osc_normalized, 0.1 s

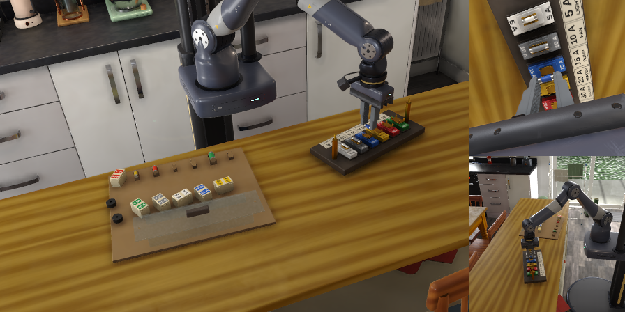R 534 296 88, 0 0 -100, -96 -27 0, 23. Base. Camera 1523 -341 823, -79 20 -58, 30 95 -9

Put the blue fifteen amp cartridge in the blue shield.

[-0.006, -0.002, -0.031, 0.000, 0.000, 0.000, 1.00, 0.000, 0.000, 0.000]
